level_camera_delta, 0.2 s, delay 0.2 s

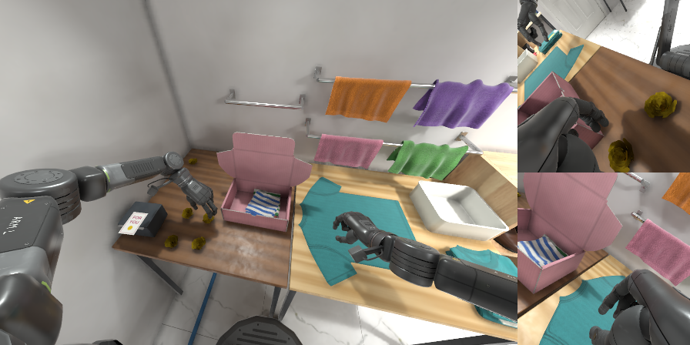R 250 531 290, -19 95 24, -6 -26 96, 8, tips 15 30 124, 15 64 125, 7 44 74, -10 40 66, -22 39 59. L -221 596 418, 0 100 1, -90 0 44, 62, tips 15 -8 124, 24 -85 125, 6 -86 125, -10 -40 66, -22 -39 60. Base. Head 8 42. Camera 1434, 0 68 73, 100 0 0

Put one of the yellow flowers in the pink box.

R500500500500500500501t500500500i500501500r500500500l500500501 L504514504500500500499t500500500i500500500m500500500r500500500l501500500 B500500500
